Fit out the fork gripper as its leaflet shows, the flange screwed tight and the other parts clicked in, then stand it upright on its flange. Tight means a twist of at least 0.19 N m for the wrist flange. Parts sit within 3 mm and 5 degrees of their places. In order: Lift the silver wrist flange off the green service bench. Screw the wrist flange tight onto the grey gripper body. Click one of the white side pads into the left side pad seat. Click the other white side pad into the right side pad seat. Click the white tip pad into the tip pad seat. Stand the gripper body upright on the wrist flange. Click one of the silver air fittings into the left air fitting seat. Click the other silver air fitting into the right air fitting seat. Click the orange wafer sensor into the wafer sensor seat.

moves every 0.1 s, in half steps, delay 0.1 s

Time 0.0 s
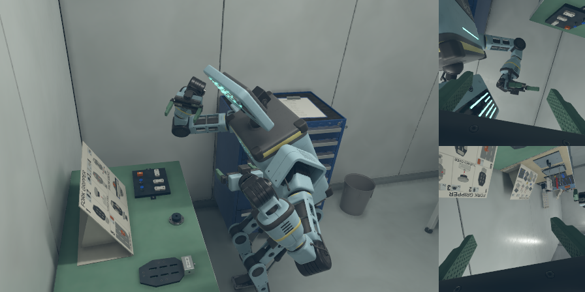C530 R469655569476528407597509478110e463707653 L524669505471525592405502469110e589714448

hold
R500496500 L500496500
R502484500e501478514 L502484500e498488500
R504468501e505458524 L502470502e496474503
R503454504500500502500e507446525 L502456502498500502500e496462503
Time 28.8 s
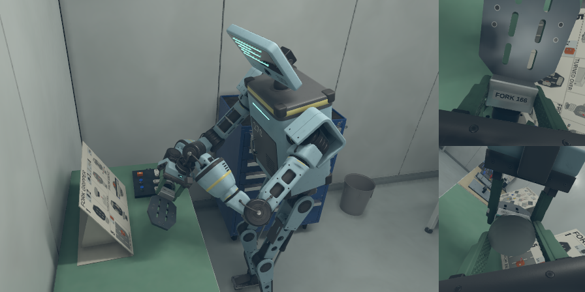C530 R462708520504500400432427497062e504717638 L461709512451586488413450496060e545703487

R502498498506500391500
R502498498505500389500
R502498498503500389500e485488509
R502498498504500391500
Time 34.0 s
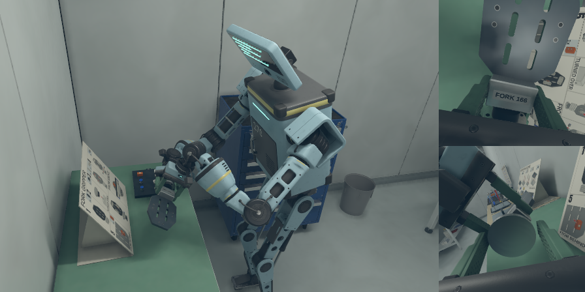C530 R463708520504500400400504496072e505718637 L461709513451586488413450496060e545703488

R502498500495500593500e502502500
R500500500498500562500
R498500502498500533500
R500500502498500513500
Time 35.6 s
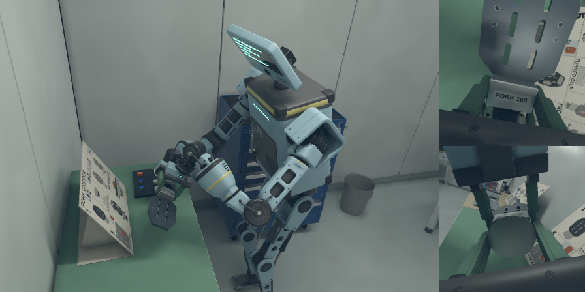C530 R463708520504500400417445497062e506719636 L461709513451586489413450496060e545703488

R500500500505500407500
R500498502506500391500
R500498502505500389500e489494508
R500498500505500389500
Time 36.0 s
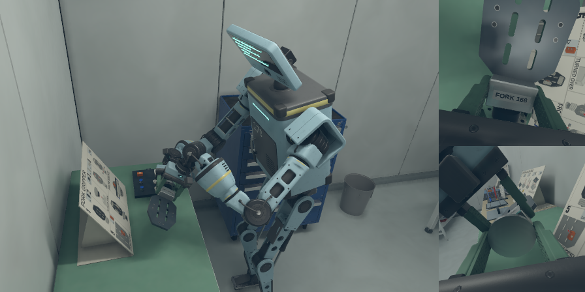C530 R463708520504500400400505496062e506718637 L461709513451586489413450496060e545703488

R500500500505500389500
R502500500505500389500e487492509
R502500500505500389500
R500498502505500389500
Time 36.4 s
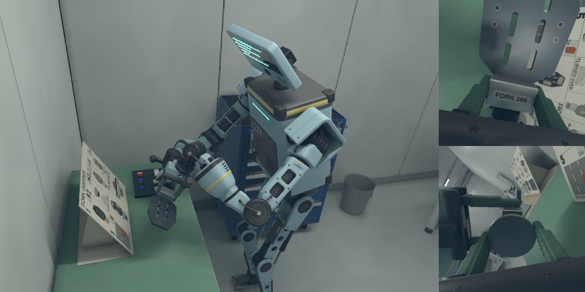C530 R463708520504500400445584498062e503717639 L461709513451586489413450496060e545703488

R500498502504500391500e485490509
R500498500504500391500
R500498500505500389500
R500498502505500389500
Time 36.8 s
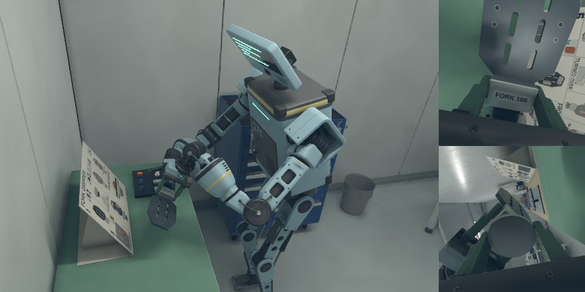C530 R462708520504500400513599501062e500715641 L461709513451586488413450496060e545703488

R502498502505500389500e482484512
R500498502503500389500
R500498500503500389500
R500498500505500389500e478480512
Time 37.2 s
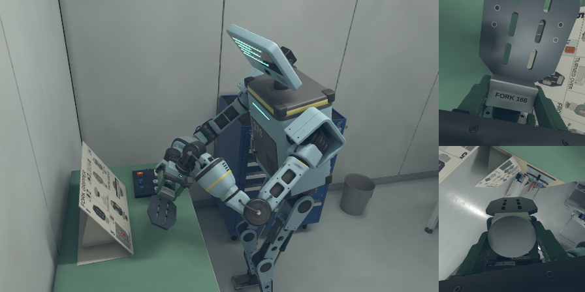C530 R463708520504500400588548504062e496711643 L461709513451586488413450496060e545703488

R500498500506500391500
R500496502506500391500
R500496502503500389500e480476510
R500496500503500389500
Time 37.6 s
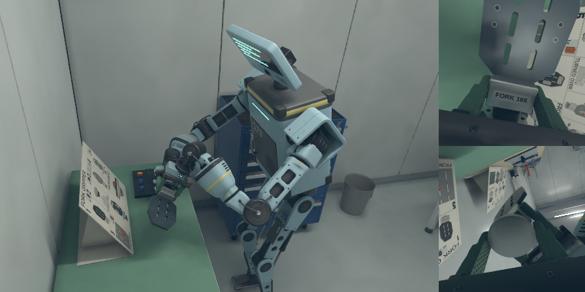C530 R463708520504500400595468504062e491706646 L461709513451586489413450496060e545703488

R500498500504500395500
R500498502505500420500
R500498502503500451510
R500498502500500478500
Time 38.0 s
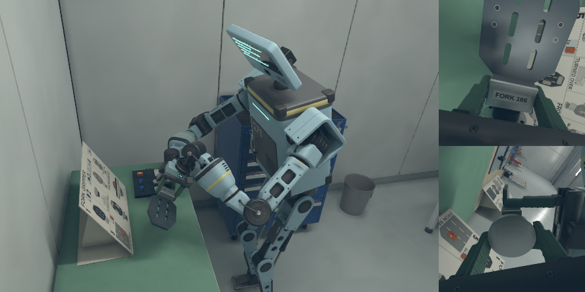C530 R463708520504501400562422502062e489703647 L461709513451586489413450496060e545703488

hold
R502502500500500500500
R502500500500500508500
R502500500499498547500
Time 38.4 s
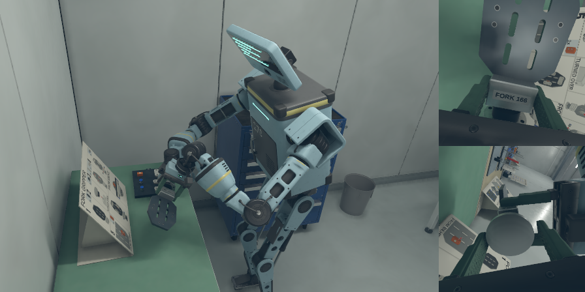C530 R463708520504500400558419502072e488702647 L461709513451586488413450496060e545703488

R500500500497498588500
R500500500494500607500
R502502502495500611500
R502500502495500611500e519522494
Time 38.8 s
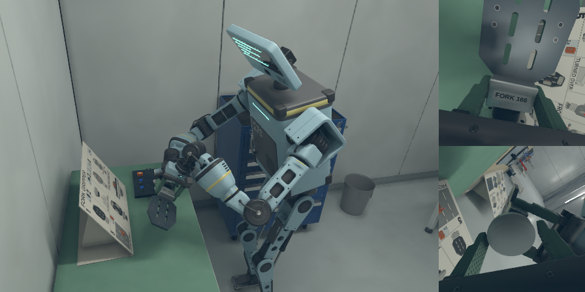C530 R463708520504500400595470504072e491706646 L461709513451586488413450496060e545703488

R500500500493500611500
R500500500493500611500
R500502500495500611500e517516491
R502498500495500611500
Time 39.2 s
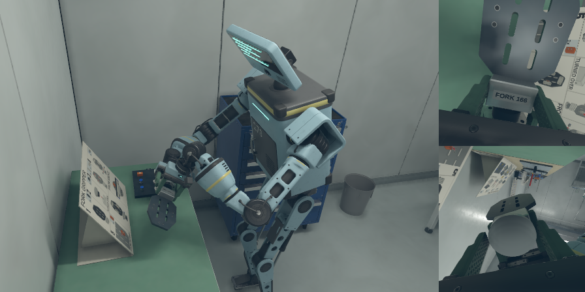C530 R462708520504500400586551504072e496711643 L461709513451586488413450496060e545703488

R500498502494500609500
R500500502495500611500
R502500500495500611500
R502502500495500611500e513510491
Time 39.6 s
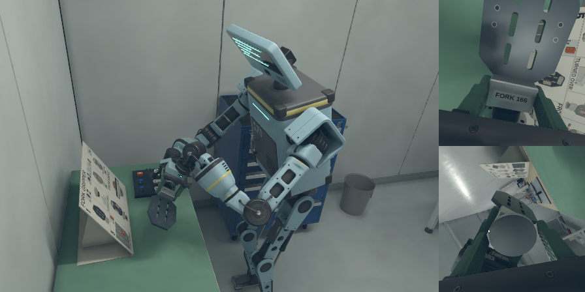C530 R463708520504500400510599501072e501715641 L461709513451586488413450496060e545703488

R500500500495500611500
R500500500495500611500
R500500500495500611500
R500500500495500611500
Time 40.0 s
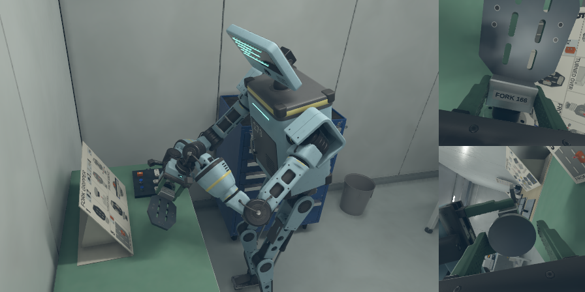C530 R463708520504500400441581498072e503717639 L461709513451586488413450496060e545703488

R502500500495500611500e507504495
R500500500495500611500
R500498502495498611500
R502500502495498611500
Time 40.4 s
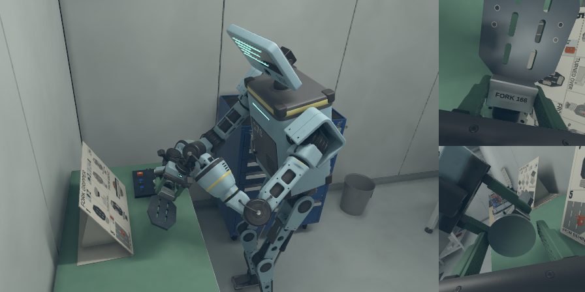C530 R462708520504500400401511496072e505718637 L461709513451586488413450496060e545703488

R500500500495500613500
R500500500493500613500e506502497
R500498500494500607500
R500500500495500580500
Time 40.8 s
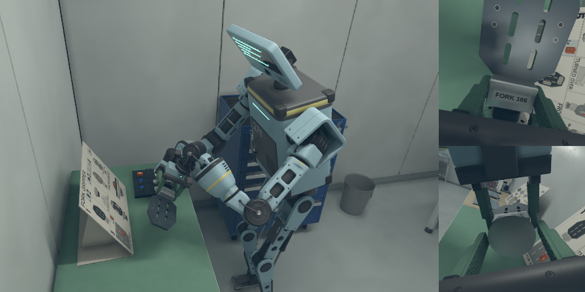C530 R462708520504500400432427497072e507719636 L461709513451586488413450496060e545703488

R502500500497500549500
R502500500499500525500
hold
hold
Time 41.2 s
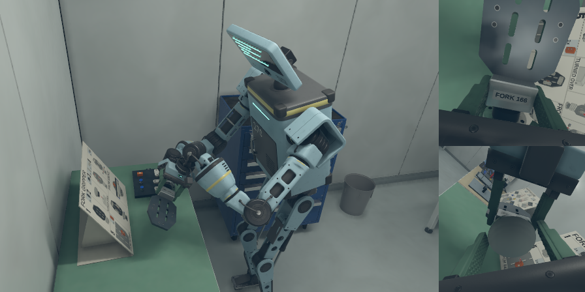C530 R463708520504500400451413498072e508719635 L461709513451586488413450496060e545703488

R500500502500500498460
R500500502500500500460
R500498500500500500460
R500498500500500500490
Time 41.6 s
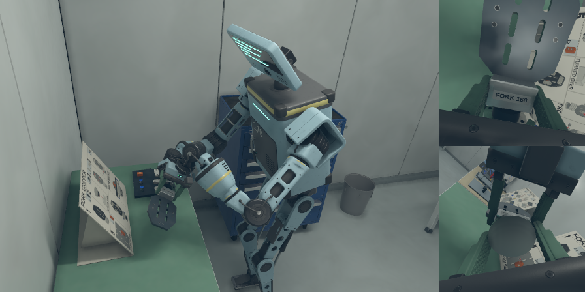C530 R463708520504500400451413498062e508719635 L461709513451586489413450496060e545703488

R500500500500500500490
R500500500500500500490
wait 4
R500500500503500455500
R500500500505500407500
R500500500505500389500e492496510
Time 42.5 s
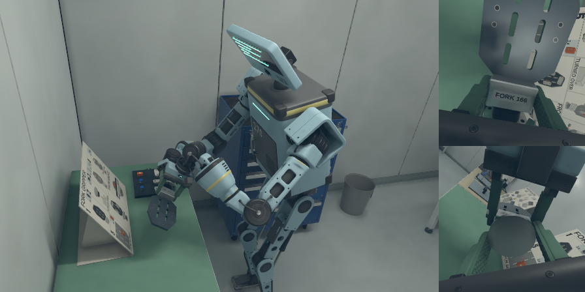C530 R462708520505500400440420497061e507719635 L461709513451586488413450496060e545703488

R502500500507500389500
R502498502507500389500
R502498502505500389500
R502500500505500387500
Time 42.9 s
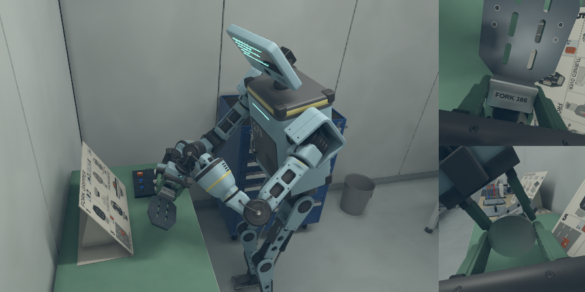C530 R462708520504500400401491496061e506718637 L461709513451586489413450496060e545703488

R500500500505500389500e487492509
R500500500505500389500
R500500500505498387500
R502500502505498387500
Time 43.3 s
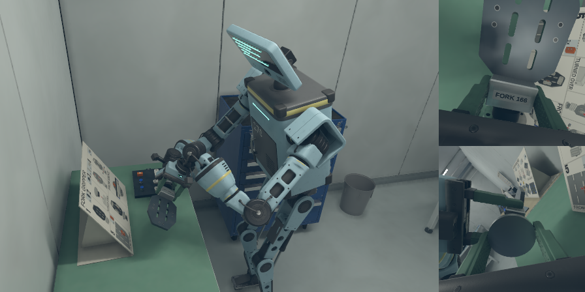C530 R462708520504500400434575498061e503717638 L461709513451586488413450496060e545703488

R502498502505500389500
R502498500505500389500e482488512
R502498500505500387500
R500498502505500387500
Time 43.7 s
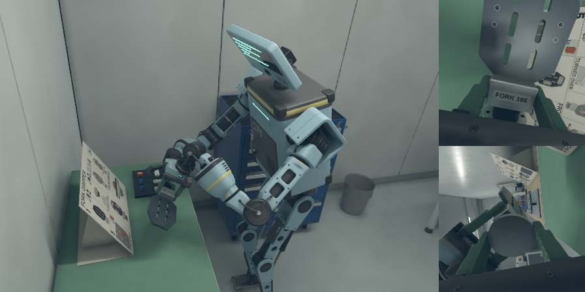C530 R463708520504500400511599501061e500715641 L461709513451586488413450496060e545703488

R500498502505500389500
R500498500503500389500e481482510
R500498500503500389500
R500498502505500389500
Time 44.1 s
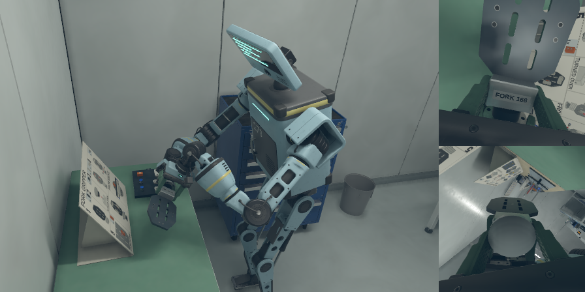C530 R463708520504500400581558503061e496711643 L461709513451586488413450496060e545703488

R500498502505500389500
R500496500503500389500
R500496500503500389500
R500498502505500389500e478474510
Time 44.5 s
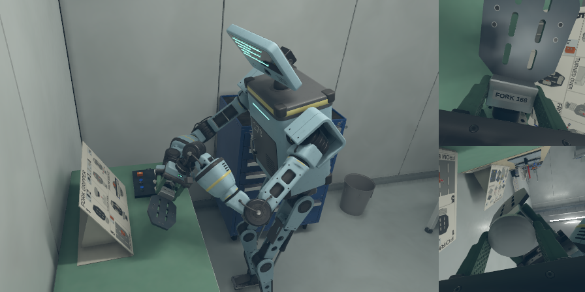C530 R463708520504500400599489504061e494708645 L461709513451586489413450496060e545703488

R500498502506500393500
R500498502503500420500
R500498500500500449510
R500496500499500476500
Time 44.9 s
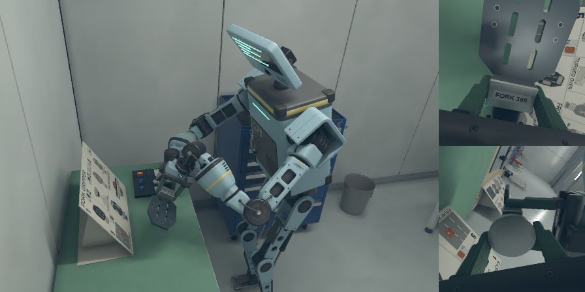C530 R463708520504500400566425502061e490704646 L461709513451586489413450496060e545703488

hold
R502502502
R502502502502500508500
R502500500498500543500
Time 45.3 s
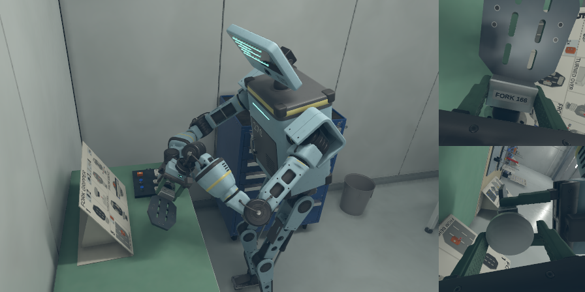C530 R462708520504500400558418502071e489703647 L461709513451586488413450496060e545703488

R500500500495500580500
R502502500496500596500
R500500500495500601500e513516495
R500500502495500601500
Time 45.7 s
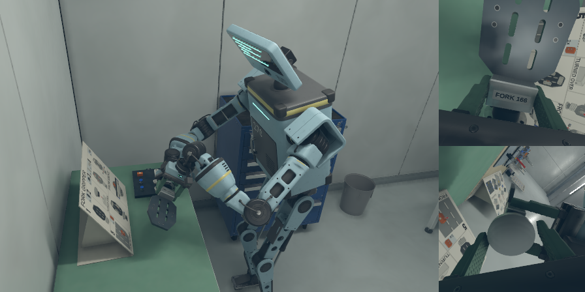C530 R463708520504500400589455503071e492707646 L461709513451586488413450496060e545703488

R500502502495500601500
R502498500495500603500
R500500500495500601500
R500500500495500601500
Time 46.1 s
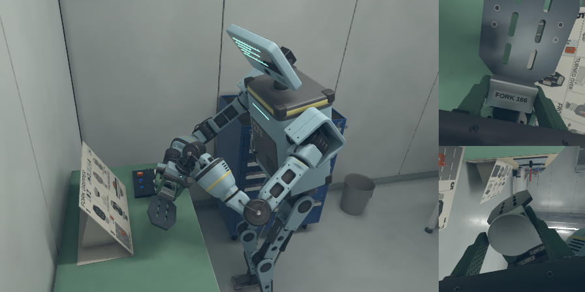C530 R463708520504500400592538504071e497712643 L461709513451586488413450496060e545703488

R500500500495500601500
R502500500495500601500e511510494
R502500500495500603500
R500500502495500603500
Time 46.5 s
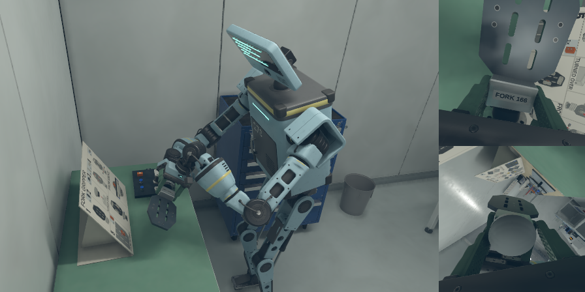C530 R463708520504500400541591502071e500715641 L461709513451586488413450496060e545704488

R500498502495500601500
R500498500495500601500
R502500500495500601500
R500500500495500601500e507504495
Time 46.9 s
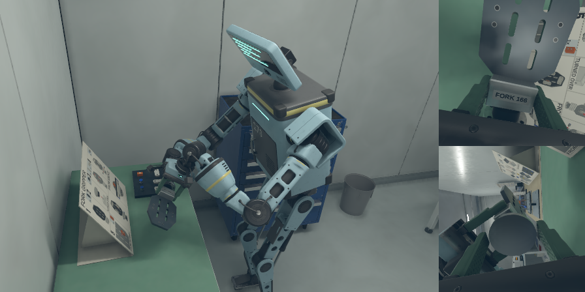C530 R463708520504500400476597499071e503717639 L461709513451586488413450496060e545703488

R500500500495500603500
R500500500495500603500
R502502500496500596500
R500500500496500574500
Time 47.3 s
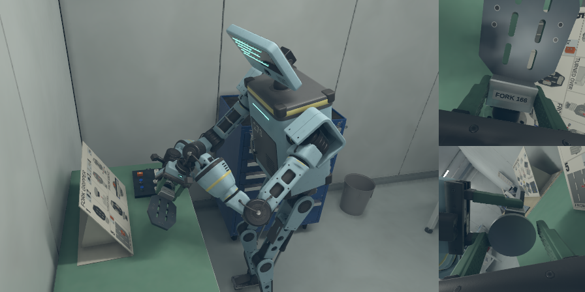C530 R463708520504500400411545496071e505718637 L461709513451586488413450496060e545703488

R500498500497500547500
R500500502499500525500
hold
hold
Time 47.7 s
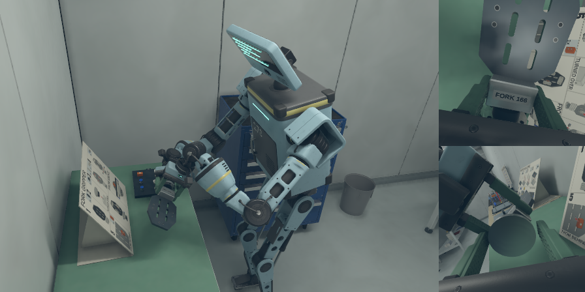C530 R463708520504500400401515496071e506719636 L461709513451586488413450496060e545703488

R500500500500500498460
R500500500500500500460
R502498500500500500460
R502498500500500500490
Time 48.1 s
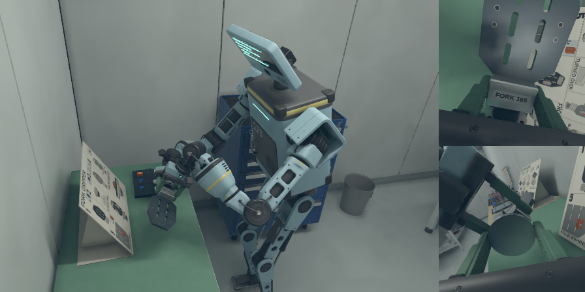C530 R462708520504500400401516496061e506719636 L461709513451586489413450496060e545703488

R502500500500500500490
R500500500500500500490
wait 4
R502498500504500456500e491494508
R502498500506500413500
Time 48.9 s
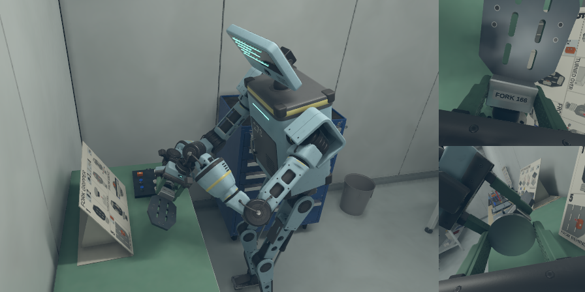C530 R462708520504500400402519496061e505718637 L461709513451586489413450496060e545703488

R500500500505500397500
R500500500504500395500
R500498500506500395500e486490511
R500498500506500395500
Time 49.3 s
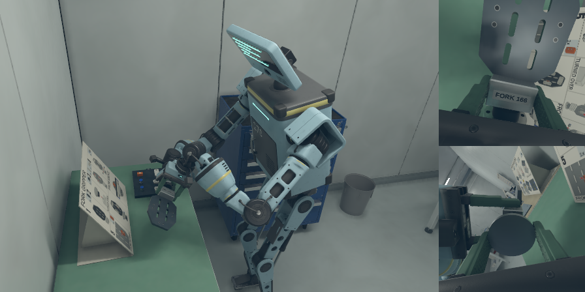C530 R463708520504500400443582498061e503717638 L461709513451586489413450496060e545703488

R500498500504500395500
R502500500504500395500e486490511 L502498502496500501500
R502498500504500395500
R500498500504500395500
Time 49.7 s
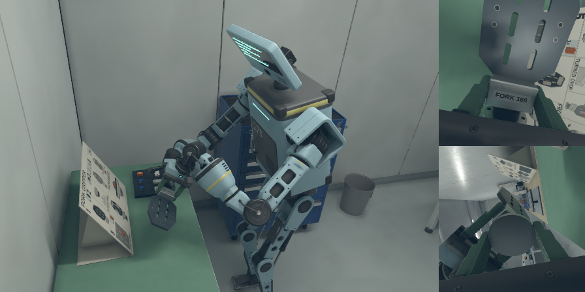C530 R463708520504500400508600500061e501716640 L461709513451586488413450496060e545703488

R500498500504500395500
R500498500506500395500
R500498500504500395500e478480512
R500498500503500402500
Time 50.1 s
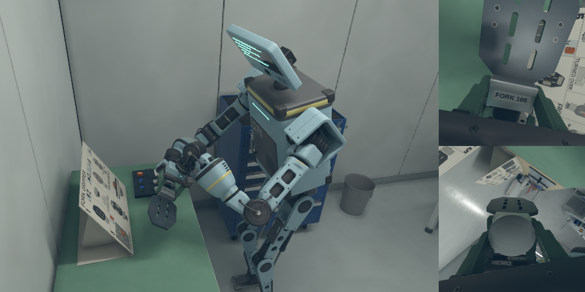C530 R463708520504500400582558503061e497712643 L461709513451586488414450496060e545703488

R500498500502500428500
R500498500502500457500
R500498500503500471500
R500498500501500473500
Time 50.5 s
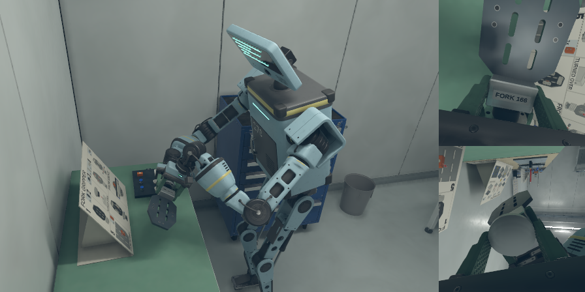C530 R463708520504500400599513504061e495710644 L461709513451586488413450496060e545703488

R500498500501500473500
R500498500501500473500
R500498500501500473500
R500498500501500473500
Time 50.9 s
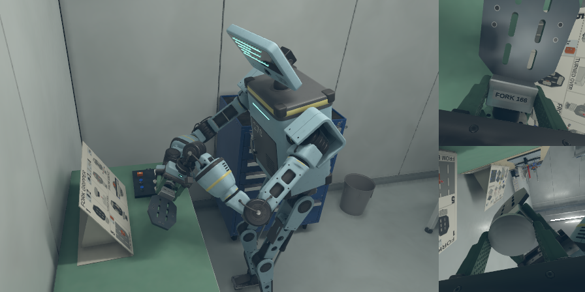C530 R463708520504501400600496504061e494709645 L461709513451586488413450496060e545703488

R500498500501500473500
R500498500499500474500
R500498500500500480500
R500498500499500486500
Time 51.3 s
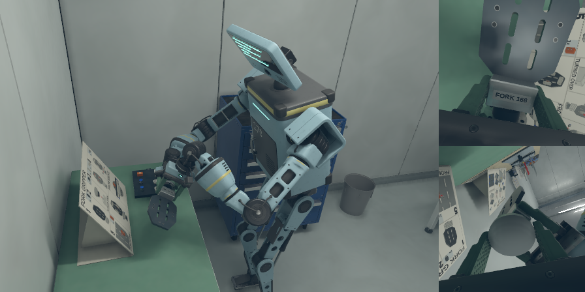C530 R463708520504500400597477504061e493708645 L461709513451586488413451496060e545703488

R500496500500500490500
R500498500500500490500
R500498500500500490500
R500498500500500490500
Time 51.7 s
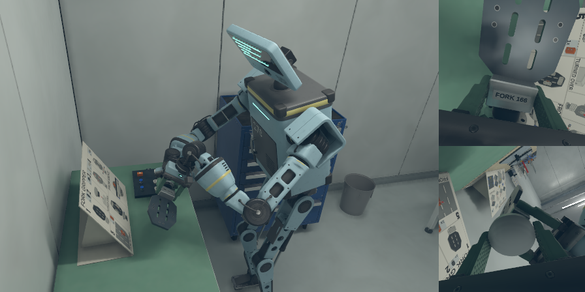C530 R463708520504501400595469504061e493707645 L461709513451587488413451496060e545703488

R500500500500500502500 L500496500498500500500
hold
R502500500 L502498500
hold
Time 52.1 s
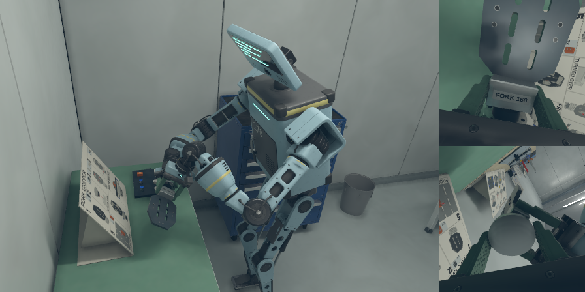C530 R462708520504501400594467504061e493707645 L461709513451586488413450496060e545703488

hold
R500498500498500502513
hold
R502500502500500502500
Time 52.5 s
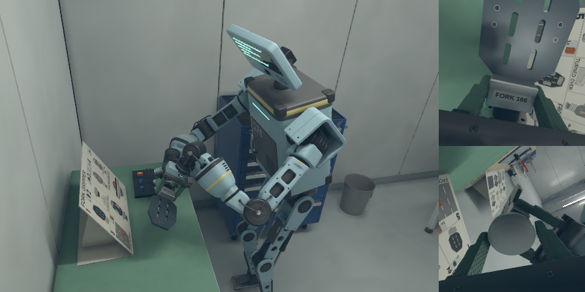C530 R462708520504500400595468504074e493708645 L461710513451587488413451496060e545703488

R502502502
R501500504
R500500512 L502494502
R499500529500500502500 L502496502498504498500
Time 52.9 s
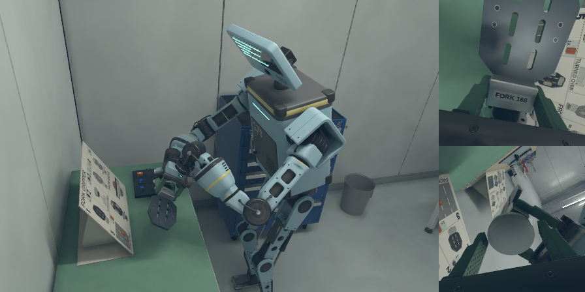C530 R463708521504500400595469504074e493708646 L461709513452587488413451496060e545703488

R497502545503500504500 L504498499493510497500
R495504558506502509500 L506504497488522492500
R493508560510502522500 L507508497481538487500
R494512556519502535496 L507512495475552485500
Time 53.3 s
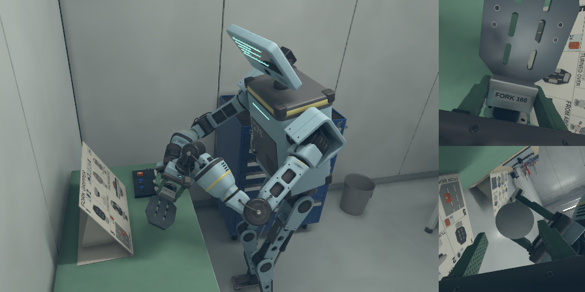C530 R462709531503504400596474502074e492707655 L462710512454588489411455509060e545702487

R492518544527502548500 L506516491472564481500
R490520532531502553500 L506518489473566479500
R490518524527500548500 L506514491479556484500
R493514518523498536500e463414509 L507510495484544489500
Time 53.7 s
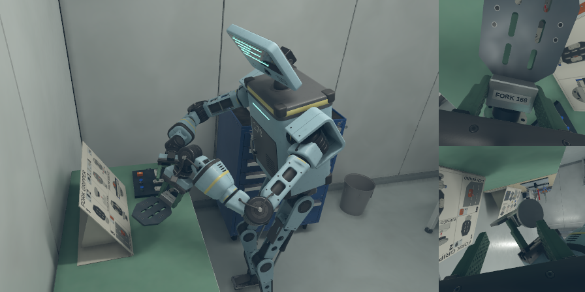C530 R460713540496525403599512499070e482688667 L463715511462592492424475560060e545696481

R495516517523496532500e476444505 L505508495484540491500
R495514517525494536496e491476506 L503508493484542489500
R492524524535490546500 L505516493481558485500
R487522529542486557493 L504516489479574484500
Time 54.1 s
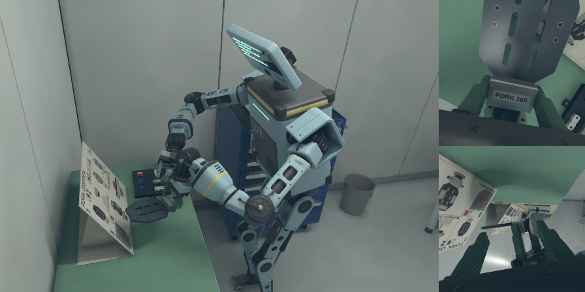C530 R459717544491542410592539509070e479680669 L464718510468594493450490586060e545693478

R488528533548480560500 L506522487478582482500
R490528532550476558500e483448487 L504520487480582481500e497472484
R488526533551470555500 L502520487482584483500e495472487
R490528534554466549495 L500520488485584485500e495478493
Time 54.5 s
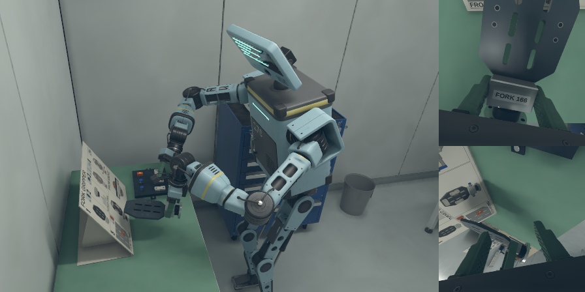C530 R456723551481566427563565543063e476670666 L464724507478597496510507599060e544687475

R491528536555464544500 L500522488489586484500e493484497
R491526536555462542500 L497520486491586483500e492482500
R491528536556458538500 L499522486491586485500e490484500
R491526536557456532496 L498520488493586487500e490488502
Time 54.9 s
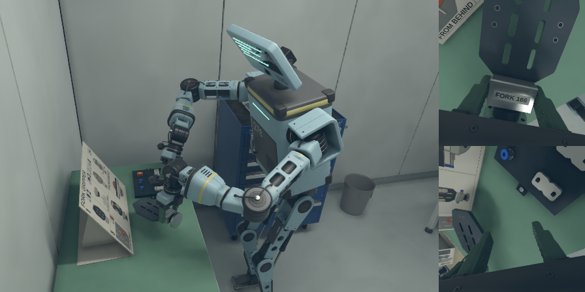C530 R454728558475582449530557577059e473661661 L464729504488599498563509577060e542685475

R493526536558454527500 L498522488498586488500e489490504
R493524536557454524500 L497522486500582490500e489490506
R492520532552458516500 L497524486502572491500e490494510
R495516525543464510500 L498530492502558491500e490500512
